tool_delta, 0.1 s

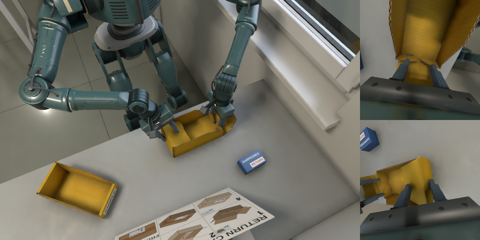R -50 825 417, 41 91 -9, -84 34 -42, 47. L 134 850 501, -3 100 -1, -44 -1 90, 53. Base. Camera 907, -1 87 50, 100 1 0

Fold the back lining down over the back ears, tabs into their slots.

R501498501501500500508 L500499510501500500499 B500500500
